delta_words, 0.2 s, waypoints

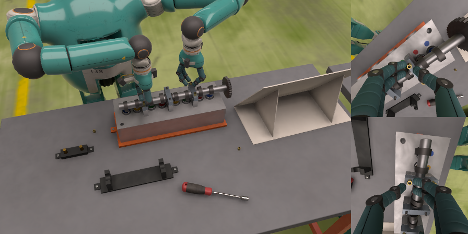R -113 816 728, -1 100 1, -37 -1 93, 13, tips 0 -16 145, 12 15 147, -12 14 147. L 49 817 818, 0 100 -1, 88 -1 -47, 12, tips 0 15 145, 12 -14 146, -12 -15 147. Base. Camera 991, -1 78 62, 100 1 0

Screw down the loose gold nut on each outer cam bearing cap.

R left 2 away 3 ccw 29 open 1t500500501i500500500m500500500 L right 3 ccw 28 open 1t500499500i500500500m500500500 B500500500
